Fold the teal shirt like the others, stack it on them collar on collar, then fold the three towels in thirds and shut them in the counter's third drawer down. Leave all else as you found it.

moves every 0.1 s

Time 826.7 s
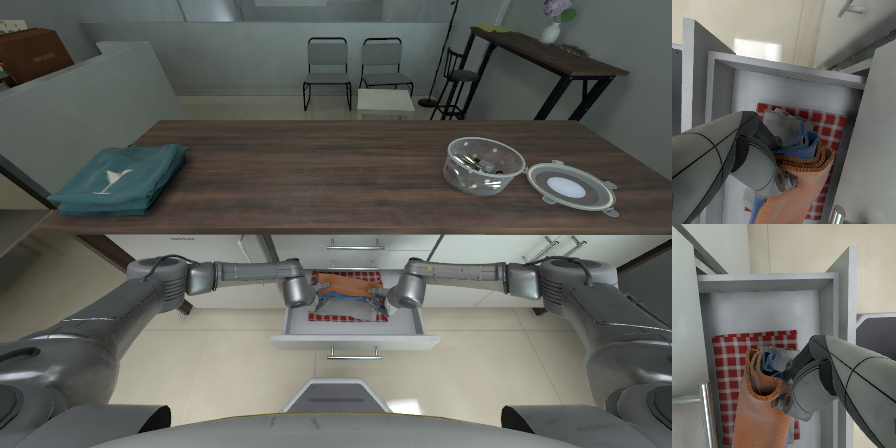C549 R534704342436555553542583464005t516535635i527556636m506557638r489551631e616602298 L490710350561548563534412535008t515469635i526445636m508443638r489447632e405611306 E500549

R500513525499498498500t506545478 L499514523t507451477
R500506520500498498500t506545478 L500508518t507451477
R500503516499499498500t506545478 L499504515t507451477
R500502516499499498500t506545478 L500502514t507451477
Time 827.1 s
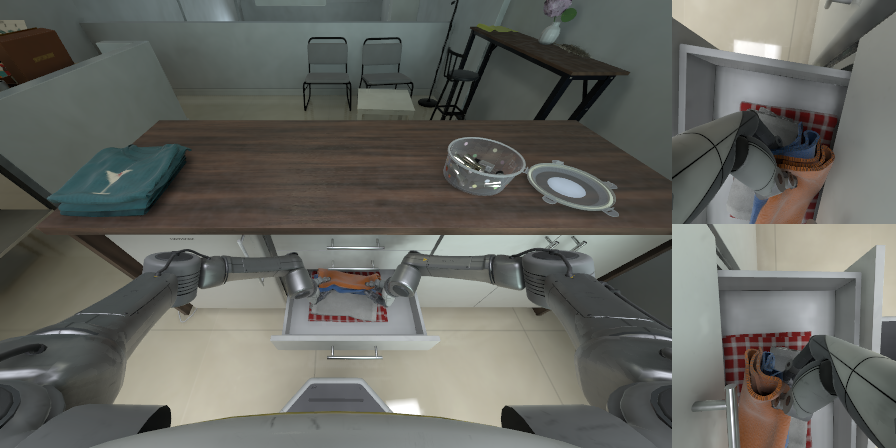C549 R534708349436557551545582464005t516536635i527557636m506557638r489551631e610602303 L490713357561549563534413535009t515469635i526445636m507443638r489447632e411611309 E500549

R500501512t506545478 L499501510t507451477
Rt506545478 Lt507451477
Rt506545478 L500499499t507451477
Rt506545478 Lt507451477
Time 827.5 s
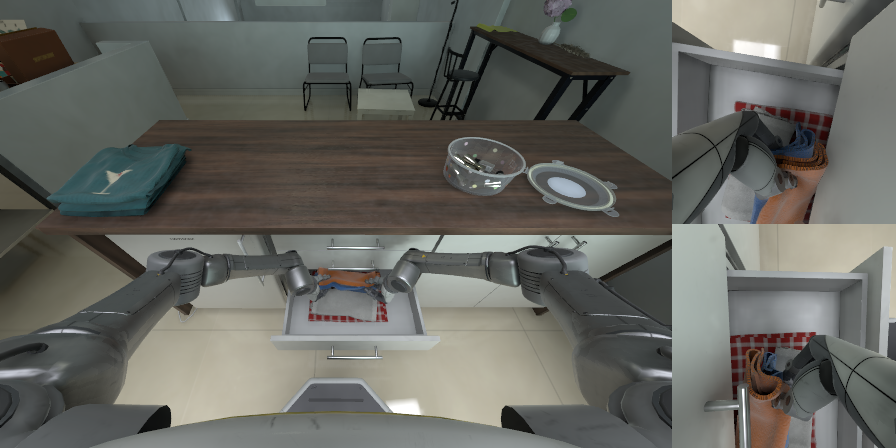C549 R534708353436558550546581464005t516536635i527557636m506557638r489551631e608602305 L490714360561549563534413535009t515469635i526445636m507443638r489447632e412611310 E500549

Rt506545478 Lt507451477
Rt506545478 Lt507451477
Rt506545478 Lt507451477
Rt506545478 Lt507451477
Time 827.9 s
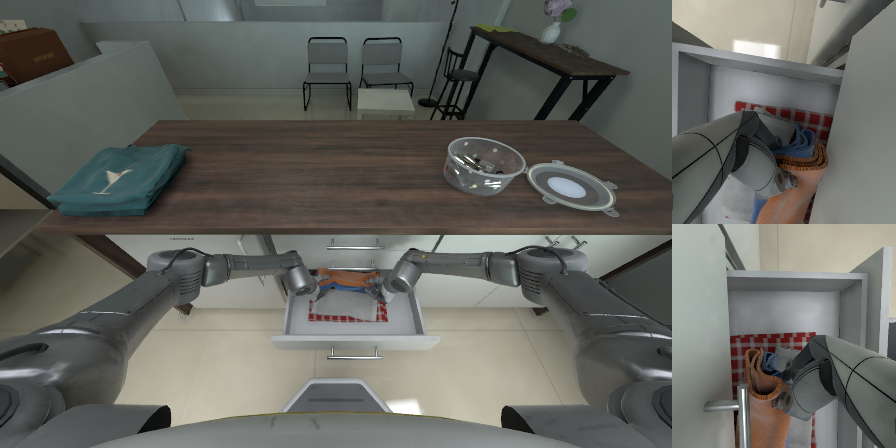C549 R534708353436558550546581464005t516536635i527557637m506557638r489551631e608602305 L490714360561549563534413535009t515469635i526445636m507443638r489447632e413611310 E500549

R500499499t506545478 Lt507451477
Rt506545478 Lt507451477
Rt506545478 Lt507451477
Rt506545478 Lt507451477
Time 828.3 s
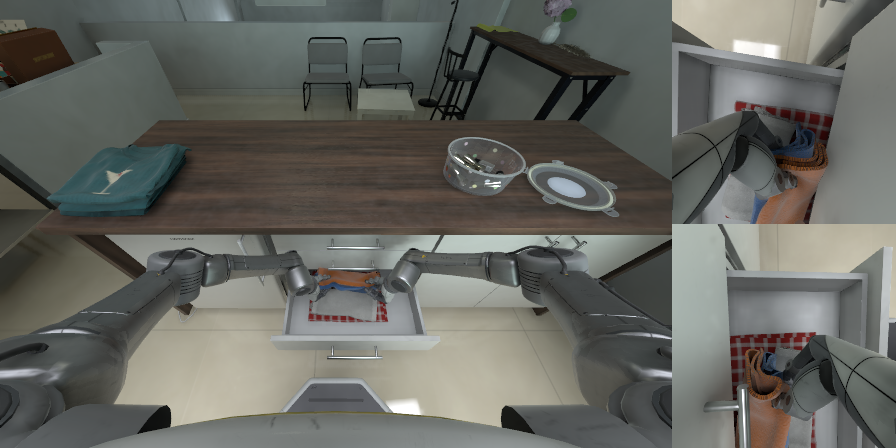C549 R534708353436558550546581464005t516536635i527557637m506557638r489551631e608602305 L490714360561549563534413535009t515469635i526445636m507443638r489447632e413611310 E500549

Rt506545478 Lt507451477
Rt506545478 Lt507451477
Rt506545478 Lt507451477
Rt506545478 Lt507451477
Rt506545478 Lt507451477
R500503496t506545478 L500502498t507451477
R500508493500499500500t506545478 L500505497t507451477
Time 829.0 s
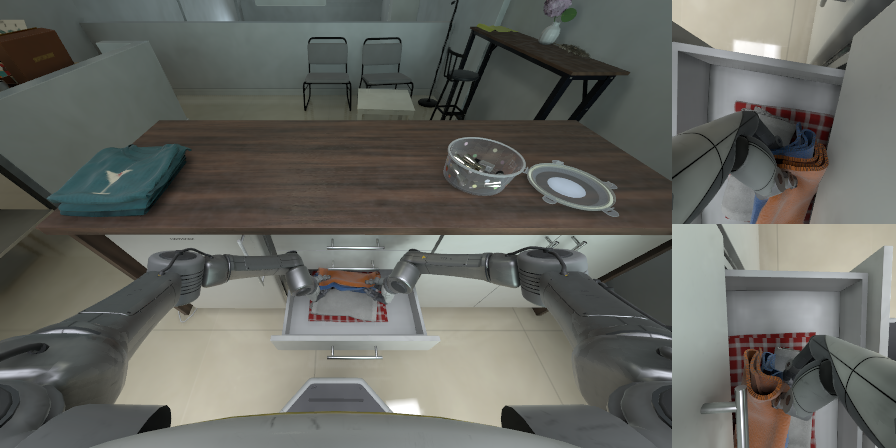C549 R534709352436558550546581464005t516536635i527557637m506557638r489551631e608602304 L490715360561549563534413535009t515469635i526445636m507443638r489447632e413611310 E500549

R500510491t506545478 L500507496t507451477
R500510490t506545477 L499507496t507451477
R500510490t506545477 L499507495t507451477
R500509491t506545477 L499507495t507451477
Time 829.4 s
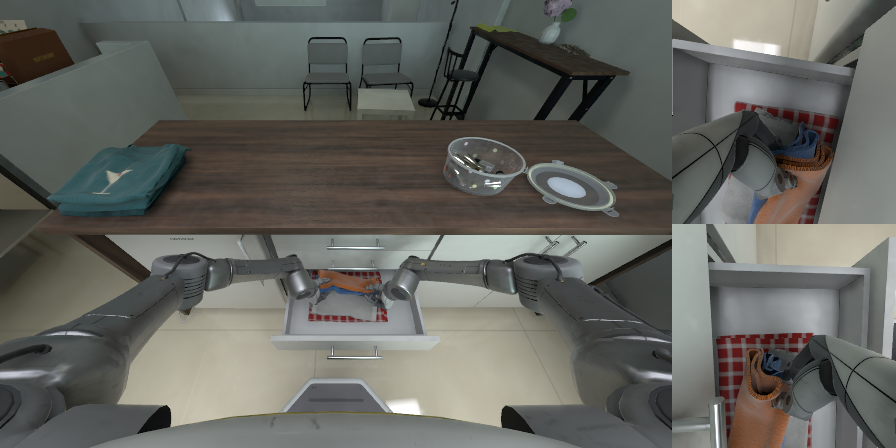C549 R534714348435558550546582465005t516536635i527557637m506557638r489551631e607605302 L490718358561549562534413535009t515469635i526445636m507443638r489447632e414613308 E500549

R500508491500499499500t506545478 L500506495t507451477
R500508492t506545478 L500505495499500501500t507451477
R500507492499499499500t506545477 L500504495t507451477
R500507492499499499500t506545477 L500504494t507451477
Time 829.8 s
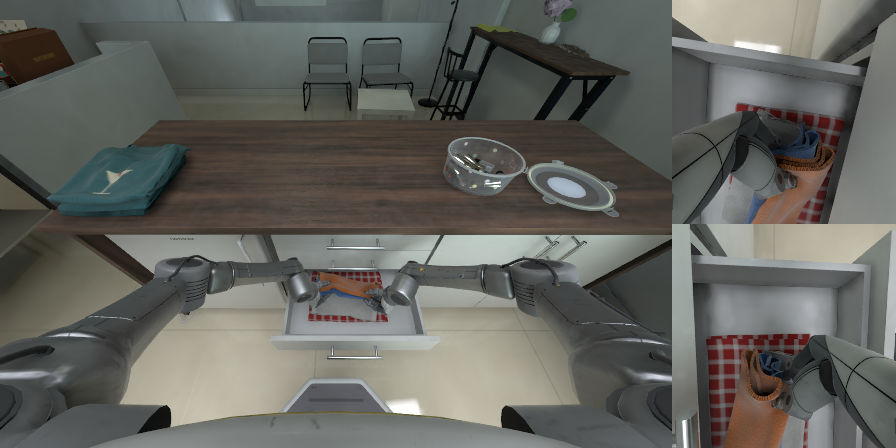C549 R534718345435559548547581464005t516536635i527557637m506557638r489551631e606608301 L490721356560550562535413536009t515469635i526445636m507443638r489447632e415615307 E500549

R500506492t506545477 L500504494t507451477
R500506492500499499500t506545478e495502501 L500504494499500501500t507451477
R500506492500498498500t506545478e495502502 L499504494t507451477
R500507492t506545477 L499504494t507451477
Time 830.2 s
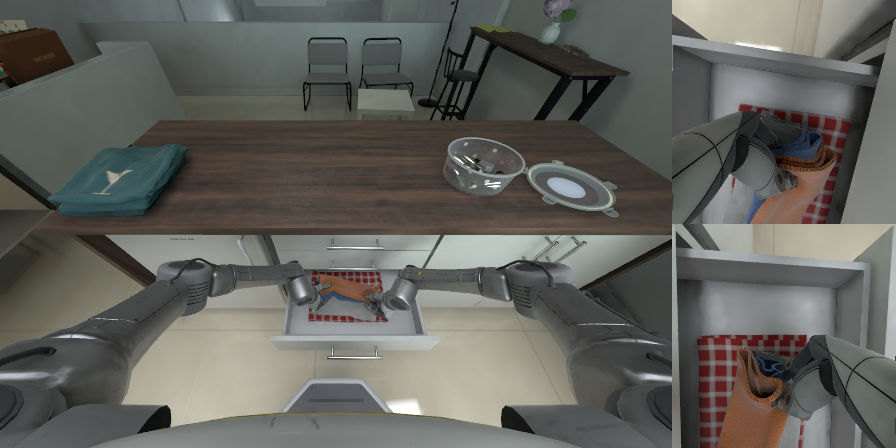C549 R534721342435560547549580465005t516536635i527557637m506557638r489551631e605609301 L490723354560551562536414536009t515469635i526445636m507443638r489447632e416616306 E500549

R500507492499499499500t506545477 L499504494499499501500t507451477
R500506493498499499500t506545477 L500503494t507451477
R500506493499499498500t506545477 L500503493499500501500t507451477
R500507493499499498500t506545477 L500503493499500501500t507451477
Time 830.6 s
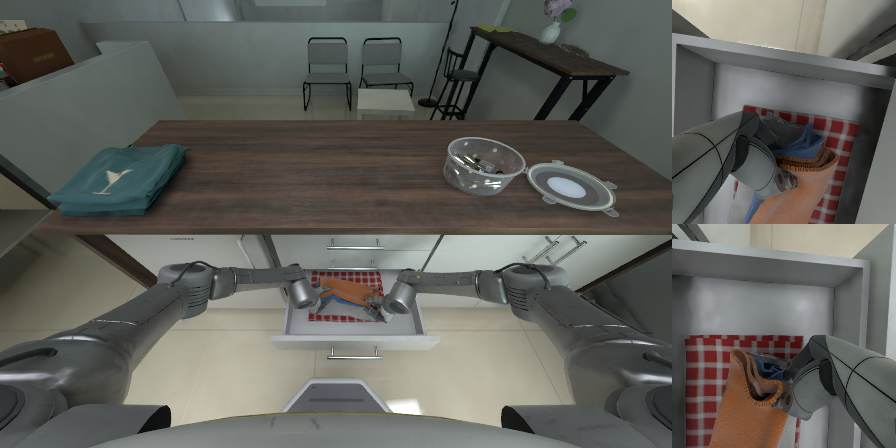C549 R534724340435561545550579465005t516536635i527557637m506557638r489551631e604611300 L490725352559552561536415537009t515469635i526445636m507443638r489447632e416617305 E500549

R500507493499499498500t506545477 L500503494499500501500t507451477
R500506494499499498500t506544478 L500503494499500501500t507451477
R500503496t506544478 L499502495t507451477
Rt506544478 Lt507451477
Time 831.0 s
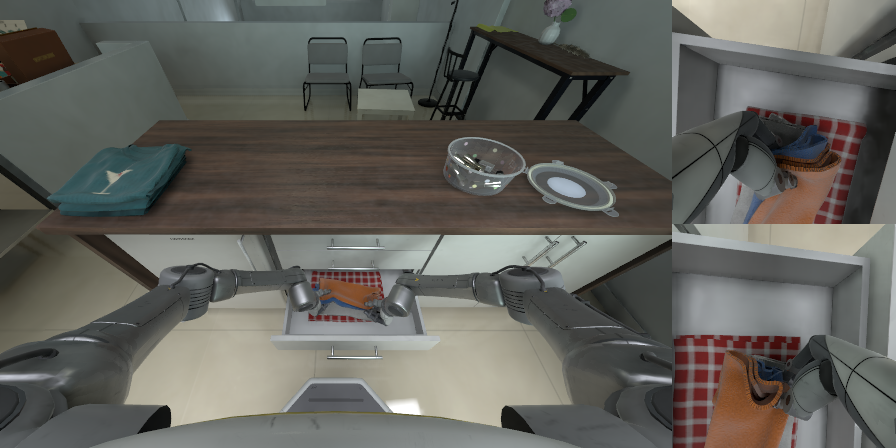C549 R534727338436563544552577464005t516536635i527557637m506557638r489551631e602612300 L490727350559553561537415538009t515469635i526445636m507443638r489447632e417618304 E500549

Rt506544478 L500499499t507451477
Rt506544478 Lt507451477
Rt506544478 Lt507451477
Rt506544478 Lt507451477
R500499498500499499500t504537483i493479490m500488492r500505501 Lt507451477
R501499497500498499500t500512495i498502499m501506497r500520502 Lt507451477
R502498496500498500500t497487500i500520500m501519499r500529500 Lt507451477
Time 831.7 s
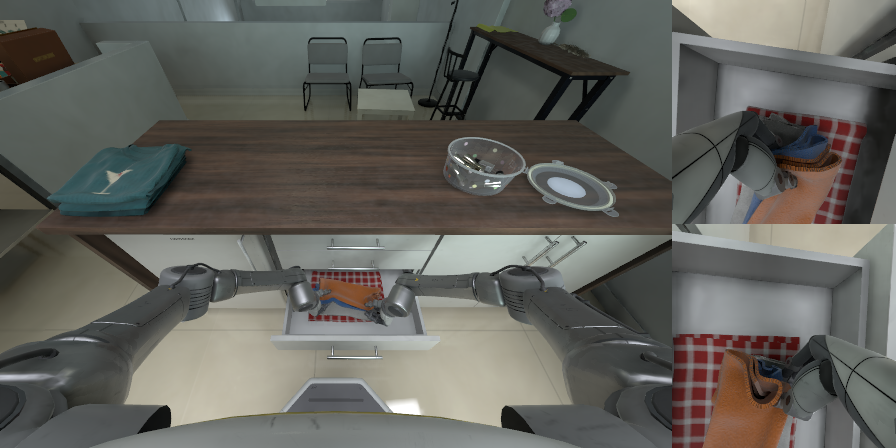C549 R534727337436564543553577465009t516537634i527562637m506563637r489563633e602612300 L490726350559553561537415538009t515469635i526445636m507443638r489447632e417618304 E500549

R503498496500498500500t497479499i498522499m500520498r500522499 Lt507451477
R503498496500497500500t496477500i498523498m500518498r500510498 Lt507451477
R503498497t498487499i496518496m500512498r500508499 Lt507451477
R503498498500498500500t500497500i497511498m500506500 Lt507451477
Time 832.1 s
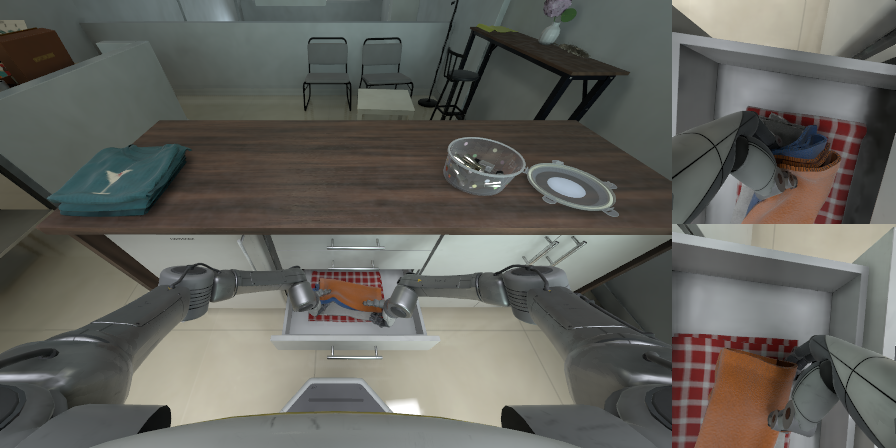C549 R535726336434564541554577466056t513514634i524588634m506584635r489582631e604611300 L490726350559553561537415538009t515469635i526445636m507443638r489447632e417618304 E500549

R503498498500497499500t500502500i500501500 Lt507451477
R503497498500496499500i502496502 Lt507451477
R503497498500496499500i502495501 Lt507451477
R503497498500496499500 Lt507451477
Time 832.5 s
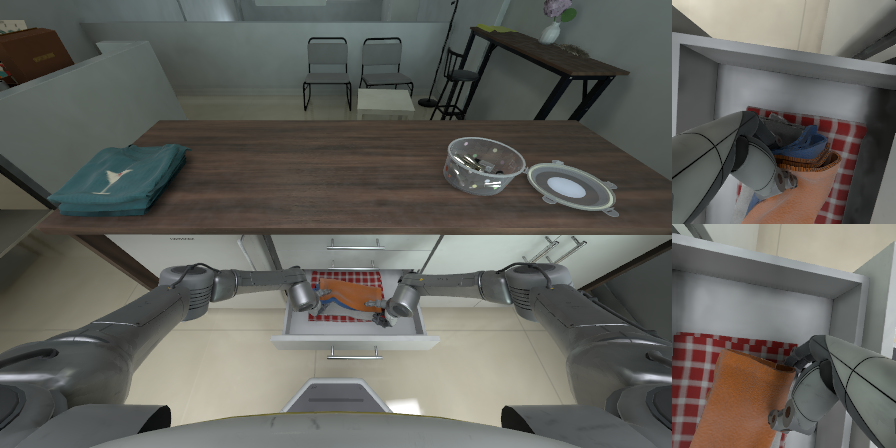C549 R537726335433565537557576469053t513517634i525586635m506585635r489585631e605610300 L490726350559553561537415538009t515469635i526445636m507443638r489447632e417618304 E500549

R503497498499497499500 Lt507451477
R503497498499497500500 Lt507451477
R503497499500496500500 Lt507451477
R504497498500496499500 Lt507451477
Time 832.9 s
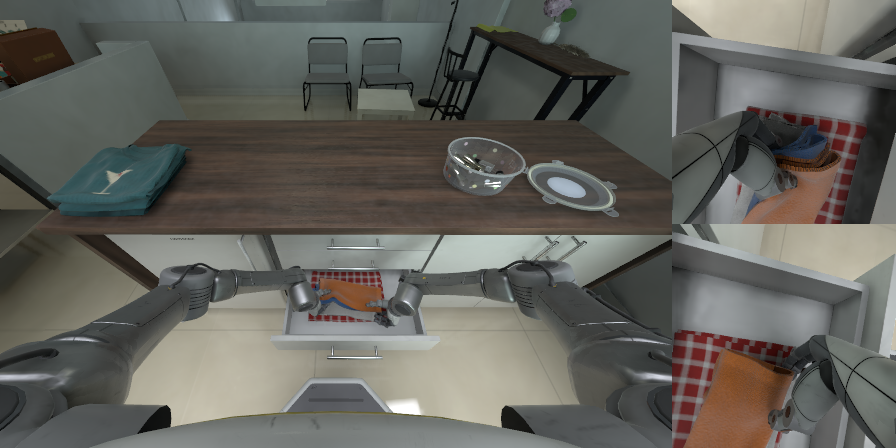C549 R538725335432565533558576471052t513517634i525585635m506585635r489585631e606608301 L490726350559553561537415538009t515469635i526445636m507443638r489447632e417618304 E500549

R504497498500496499500 Lt507451477
Lt507451477
R500498499 Lt507451477
Lt507451477
Lt507451477
